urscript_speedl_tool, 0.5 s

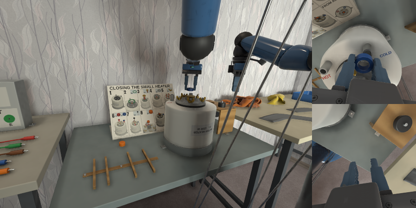R 402 113 719, 0 100 0, 39 0 92, 27. L 185 121 763, -1 100 -1, 97 1 -23, 34. Base. Camera 394, 1 27 96, 100 -2 0

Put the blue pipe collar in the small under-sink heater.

speedl(in_tool([0.000, 0.002, -0.001, 0.00, 0.00, 0.00]), a=5) # right
rq_move(183) # right
speedl(in_tool([0.015, 0.011, 0.009, 0.00, 0.00, 0.00]), a=5) # left
rq_move(188) # left
set_base([0.000, 0.000, 0.000])
